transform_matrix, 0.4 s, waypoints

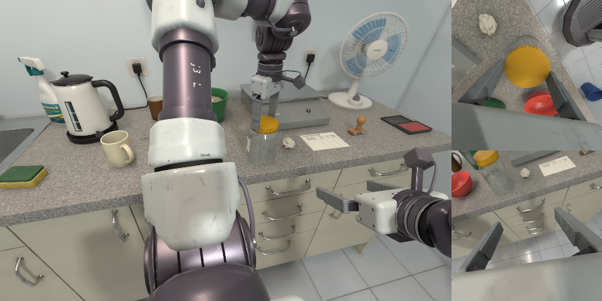R 387 323 116, 9 85 -53, 100 -9 3, 104. L 310 603 142, 0 0 -100, -80 -60 -1, 81. Camera 74 89 433, 18 79 -58, 97 -23 0
right matrix: 0.022 0.996 0.091 0.387 0.526 -0.089 0.846 0.323 0.850 0.029 -0.525 0.116; gripper: 0.104
left matrix: 0.602 -0.798 0.004 0.310 -0.798 -0.602 0.004 0.603 -0.001 -0.005 -1.000 0.142; gripper: 0.081

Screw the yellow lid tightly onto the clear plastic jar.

right matrix: 0.022 0.996 0.090 0.387 0.526 -0.088 0.846 0.323 0.850 0.029 -0.526 0.116
left matrix: 0.605 -0.796 0.002 0.310 -0.796 -0.605 0.001 0.603 0.000 -0.002 -1.000 0.141; gripper: 0.104
